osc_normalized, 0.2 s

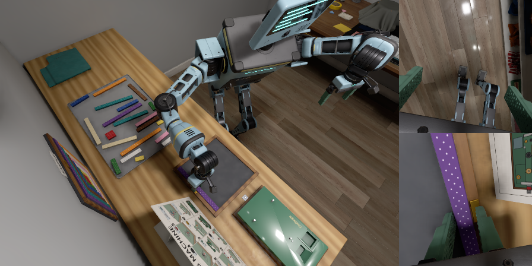R 604 -456 31, 9 -18 -98, 44 -87 20, 28. L 478 183 295, 0 0 -100, 0 -100 0, 110. Base. Camera 882 -550 948, -51 17 -85, 28 96 3

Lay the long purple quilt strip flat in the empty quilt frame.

[0.000, 0.000, 0.000, 0.000, 0.000, 0.000, 0.50, 0.000, 0.000, 0.000, 0.000, 0.000, 0.000, -1.00, 0.000, 0.000, 0.000]
